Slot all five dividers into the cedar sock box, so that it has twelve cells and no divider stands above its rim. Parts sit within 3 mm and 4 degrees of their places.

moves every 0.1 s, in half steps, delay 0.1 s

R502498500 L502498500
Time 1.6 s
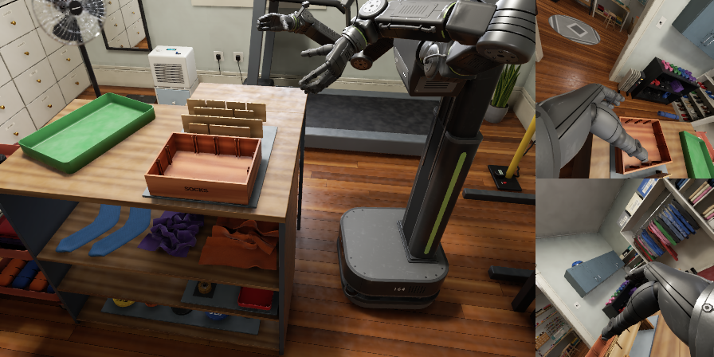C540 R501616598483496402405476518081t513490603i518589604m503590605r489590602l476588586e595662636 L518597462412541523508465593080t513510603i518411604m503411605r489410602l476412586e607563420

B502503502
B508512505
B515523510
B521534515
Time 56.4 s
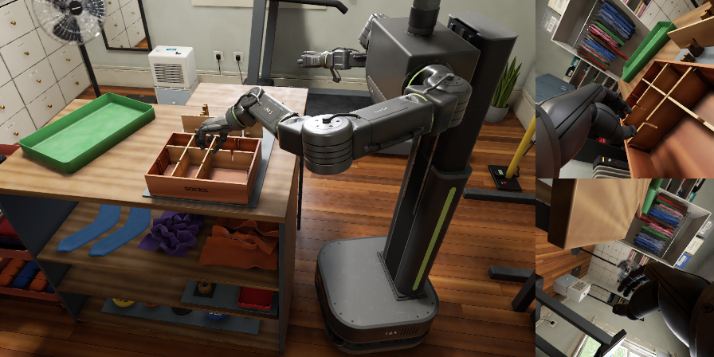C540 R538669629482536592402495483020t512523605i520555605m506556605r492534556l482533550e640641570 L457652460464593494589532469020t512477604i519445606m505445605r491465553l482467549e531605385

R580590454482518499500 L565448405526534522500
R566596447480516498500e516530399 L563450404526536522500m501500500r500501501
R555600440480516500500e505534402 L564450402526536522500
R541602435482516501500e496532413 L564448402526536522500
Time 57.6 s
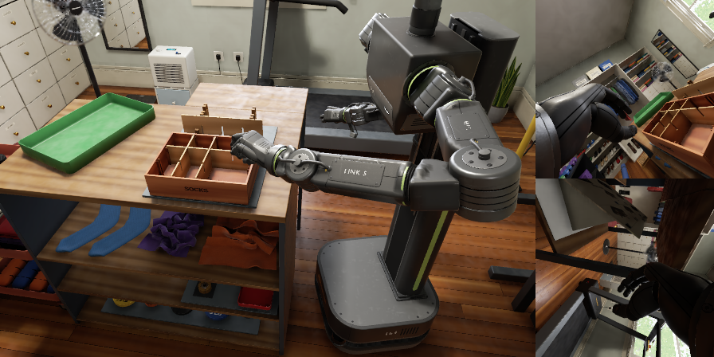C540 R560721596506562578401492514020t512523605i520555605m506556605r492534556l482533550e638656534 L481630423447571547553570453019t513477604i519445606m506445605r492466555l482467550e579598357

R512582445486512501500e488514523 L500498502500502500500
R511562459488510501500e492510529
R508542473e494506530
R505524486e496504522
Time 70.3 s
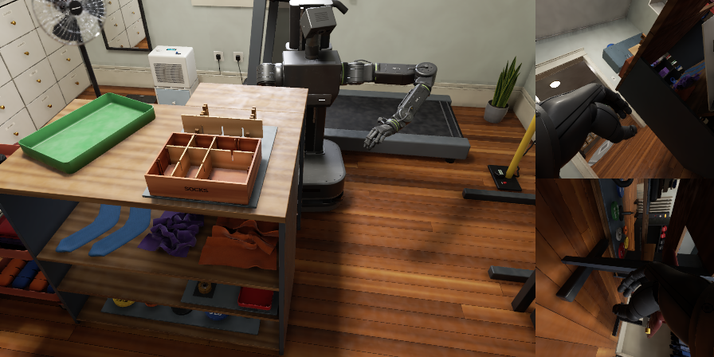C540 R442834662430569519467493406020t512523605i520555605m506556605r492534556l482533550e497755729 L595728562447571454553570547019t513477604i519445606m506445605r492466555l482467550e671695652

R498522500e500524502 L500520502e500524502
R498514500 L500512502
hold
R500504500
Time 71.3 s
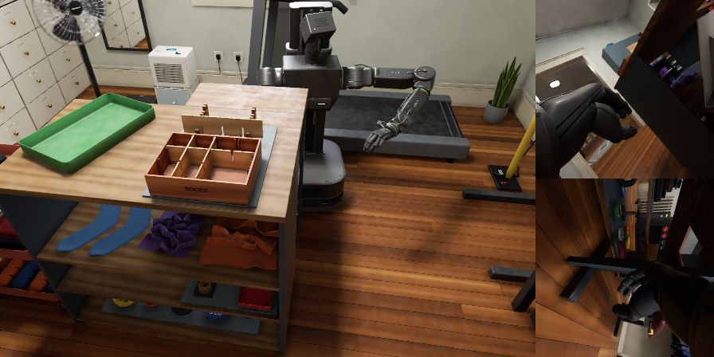C540 R442836661429568520467493406020t512523605i520555605m506556605r492534556l482533550e495759729 L595730563447571454553570547019t513477604i519445606m506445605r492466555l482467550e671698652

R498470416508494523500e429534461
R498464400512492529500e416542442
R496462389512492531500e417546428
R495462385514490533500e440548417
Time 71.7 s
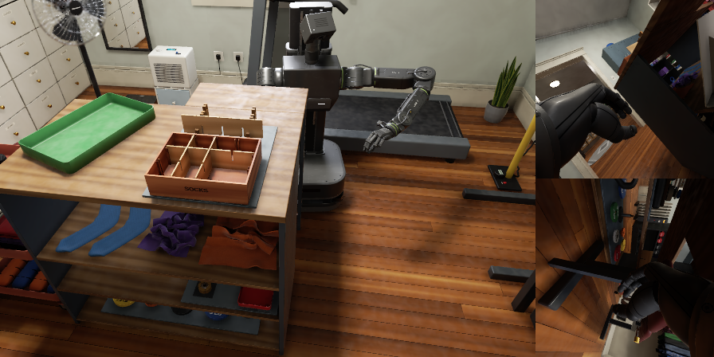C540 R442831646420556520472494404020t512523605i520555605m506556605r492534556l482533550e482765720 L595730563447571454553570547019t513477604i519445606m506445605r492466555l482467550e671698652

R493462383512490533500e468550413
R491464385512490533500e487546411
R491468385510490533500e493542409
R488472387510488533500
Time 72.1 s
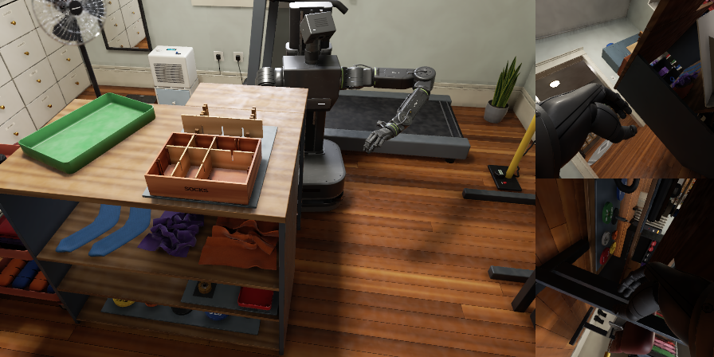C540 R440824627409538519478496403020t512523605i520555605m506556605r492534556l482533550e478773705 L595730563447571454553570547019t513477604i519445606m506445605r492466555l482467550e671698652

R488476389510488531500
R488478393508488531500
R490478399508488529500e500522416
R492482419506490523500e503516432
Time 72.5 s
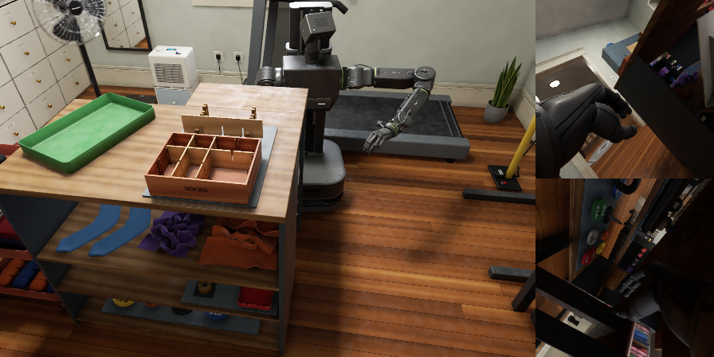C540 R438820610403521515484497401020t512523605i520555605m506556605r492534556l482533550e477778693 L595730562447571454553570547019t513477604i519445606m506445605r492466555l482467550e671698652

R494488441505492516500
R496492468
R497496484
hold
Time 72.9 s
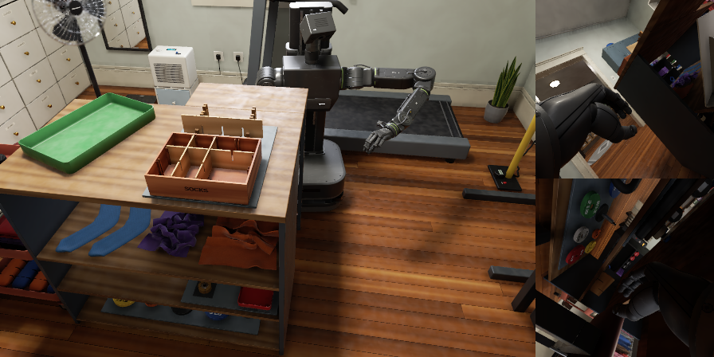C540 R437817598401509511489499401020t512523605i520555605m506556605r492534556l482533550e477780683 L595731563447571454553570547019t513477604i519445606m506445605r492466555l482467550e671698652

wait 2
R500500502
L498502502
Re500506504 L498506502e500506498
Re500512506 L498512502e500512498
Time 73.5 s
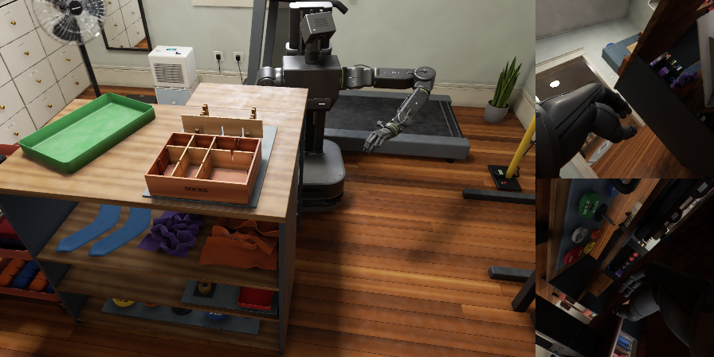C540 R437817597401509510489499401020t512523605i520555605m506556605r492534556l482533550e477780683 L595731563447571454553570547019t513477604i519445606m506445605r492466555l482467550e671698652

Re499520508 L500518500e500518500
Re499524510 L500522500e500524500
R500498500e497530512 L500528500e500530500
Re497534512 L498532502e500536500
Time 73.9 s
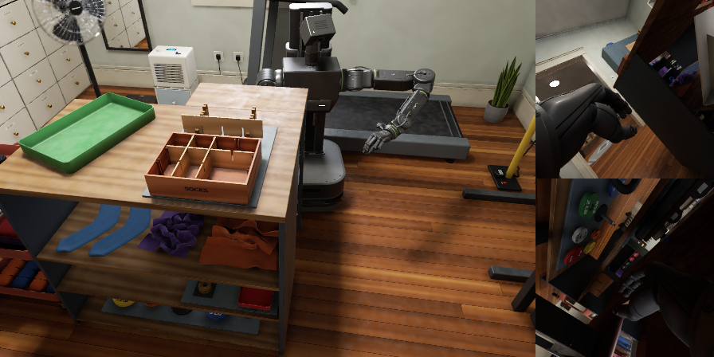C540 R437817597401509510490499401020t512523605i520555605m506556605r492534556l482533550e477784685 L595734562447571454553570547019t513477604i519445606m506445605r492466555l482467550e671702652

Re497538512 L498538502e500540500
Re497542514 L500542502e500544500
Re497546512 L500546502e500548500
Re497548512 L500550502e500552500
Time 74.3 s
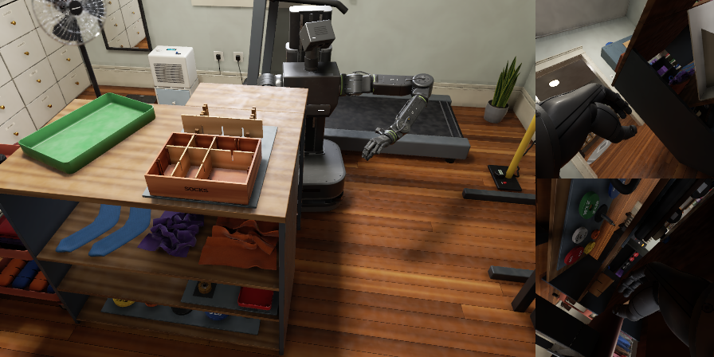C540 R437817597401509510490499401020t512523605i520555605m506556605r492534556l482533550e476788687 L595740563447571454553570547019t513477604i519445606m506445605r492466555l482467550e671707652

Re497548510 L498552502e500554498
Re497548510 L498554500e500554498
Re497548508 L500554500e500554498
Re498550506 L500556500e500554498
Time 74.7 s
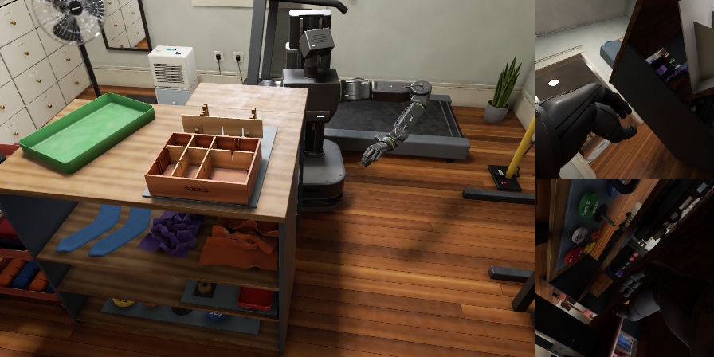C540 R437817597401509510490499401020t512523605i520555605m506556605r492534556l482533550e476799689 L595750562447571454553570547019t513477604i519445606m506445605r492466555l482467550e671719652

Re498550504 L500554502e500554500
Re496550504 L498554502e500554500
Re496550502 L498552502e500552500
Re496550500 L500548502e500550500
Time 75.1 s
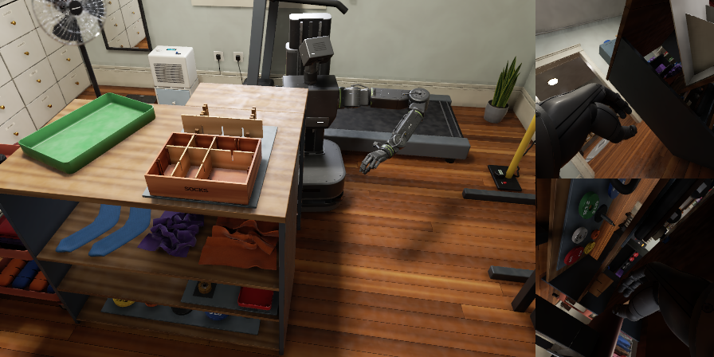C540 R437817597401509510490499401020t512523605i520555605m506556605r492534556l482533550e475807690 L595760562447571454553570547019t513477604i519445606m506445605r492466555l482467550e671728652

Re496550500 L500546502e500548500
Re496550498 L500542502e500546500
Re496550496 L498538500e500544500
Re496542496 L498532500e500538500
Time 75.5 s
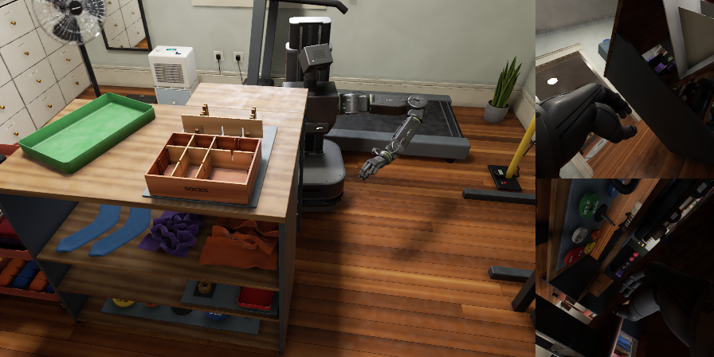C540 R437817597401509510490499401020t512523605i520555605m506556605r492534556l482533550e474816689 L595768563447571454553570547019t513477604i519445606m506445605r492466555l482467550e671736652

Re498534496 L500526500e500530500
L500522502e500522500
R500502500 L500516502e500516500
Le500510500
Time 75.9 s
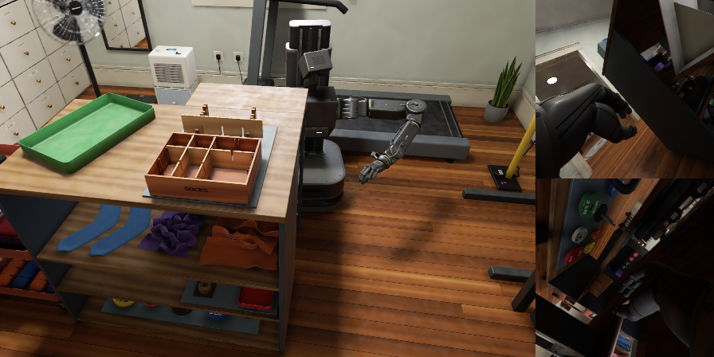C540 R437817597401509510490499401020t512523605i520555605m506556605r492534556l482533550e474821689 L595773562447571454553570547019t513477604i519445606m506445605r492466555l482467550e671740652

hold
hold
hold
R489500489e509504491
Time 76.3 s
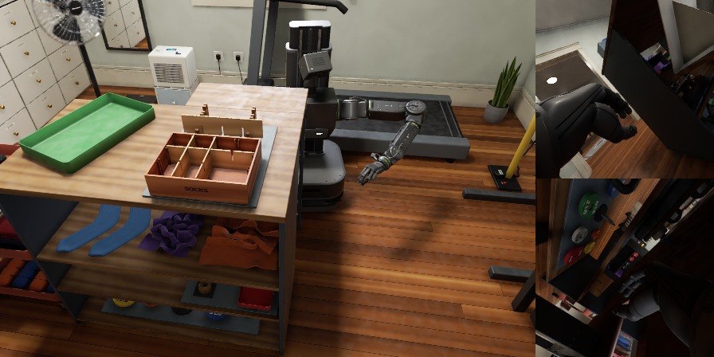C540 R437817597401509510489499401020t512523605i520555605m506556605r492534556l482533550e474821689 L595773563447571454553570547019t513477604i519445606m506445605r492466555l482467550e671741652

R478500476e508508479
R461500455498498498500e505508458
R446502440498496496500e490506443
R433502425498496494500e475500430
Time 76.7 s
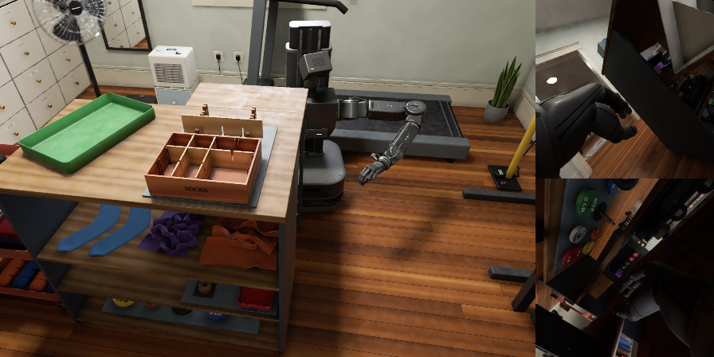C540 R431817591401510510490499401020t512523605i520555605m506556605r492534556l482533550e475822683 L595773563447571454553570547019t513477604i519445606m506445605r492466555l482467550e671741652

R426502416498496494500
R422500412498496494500
R418500414
R416500419500496496500
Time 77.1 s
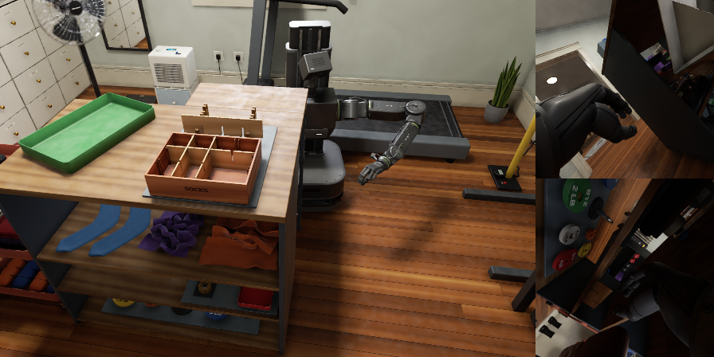C540 R419818576401512508491499400020t512523605i520555605m506556605r492534556l482533550e469821669 L595773563447571454553570547019t513477604i519445606m506445605r492466555l482467550e671741652

R413500425
R409500431
R408500437498496498500
R410498443
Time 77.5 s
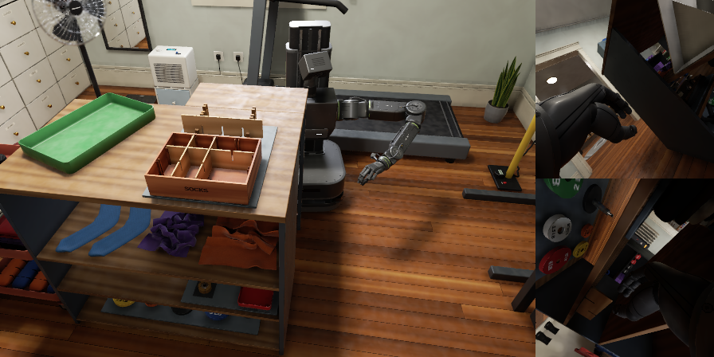C540 R404818564401513507492499400020t512523605i520555605m506556605r492534556l482533550e462816656 L595773563447571454553570547019t513477604i519445606m506445605r492466555l482467550e671741652

R418498448
R433500459
R450500470
R471500484
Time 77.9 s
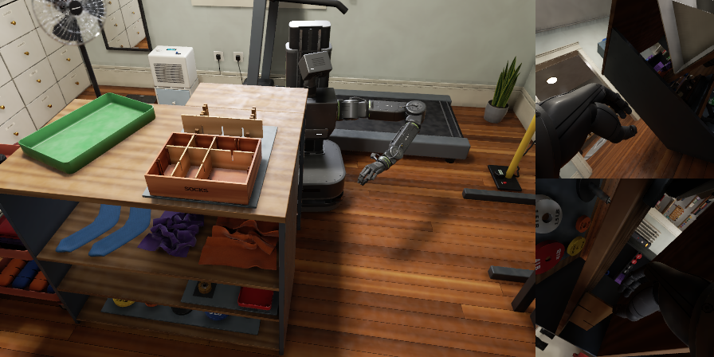C540 R392818556401513507493498400020t512523605i520555605m506556605r492534556l482533550e457811647 L595773563447571454553570547019t513477604i519445606m506445605r492466555l482467550e671741652

R486500493500500498500
hold
hold
hold
